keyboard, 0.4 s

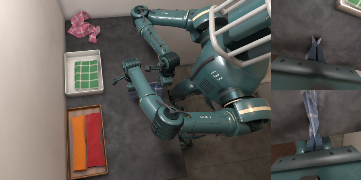R 180 938 470, -5 100 -1, -20 0 98, 4. L 36 935 442, 4 100 1, -19 0 98, 4. Camera 1063, 5 91 42, 100 -6 0

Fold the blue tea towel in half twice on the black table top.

R> a3 r13 w3 q3 x4 L> a1 r10 s4 q3 x1
